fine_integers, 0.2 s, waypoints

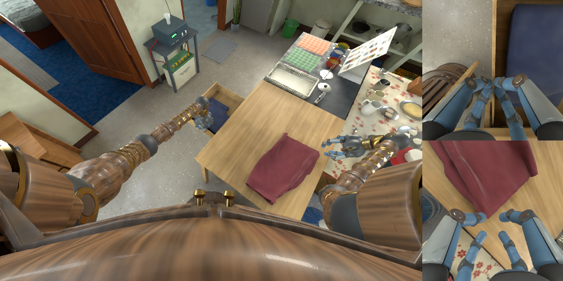R 490 -701 205, 24 35 -91, 90 -43 7, 48, tips 0 -33 179, 34 0 179, 0 34 179, -34 0 179. L 686 75 77, 0 0 -100, 98 18 0, 9, tips 0 17 177, 12 -1 178, 1 -12 179, -12 4 178. Base. Camera 99 -1 1076, 44 2 -90, 4 -100 0
49024,-70068,20547,-24499,-15744,-5968,4768,0,-3350,17866,3364,-16,17895,27,3378,17874,-3381,-15,17916,68578,7550,7665,20124,24115,19,856,0,1666,17746,1159,-52,17829,77,-1150,17852,-1220,408,17789,0,0,0

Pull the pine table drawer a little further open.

49008,-70079,20563,-24500,-15745,-5970,4769,0,-3402,17922,3412,-32,17905,27,3358,17931,-3333,-33,17898,68578,7559,7757,20118,24115,21,0,0,-16,16708,-1474,139,15901,-47,1562,15981,1251,-272,16135,-10,-4,3
